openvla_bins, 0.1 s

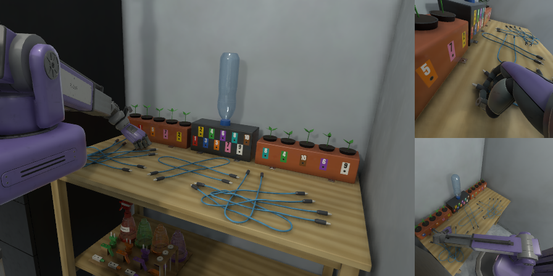R -292 44 1289, 17 75 63, 84 23 -49, 0, tips 18 36 104, 20 55 102, 6 34 82, -8 30 74, -17 31 65. Base. Camera 444, 5 -95 -30

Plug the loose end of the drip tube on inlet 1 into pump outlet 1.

140 119 120 127 125 128 0 127 127 129 128 130 131 128 128 127 128 128 127 128 128 126 128 128 128
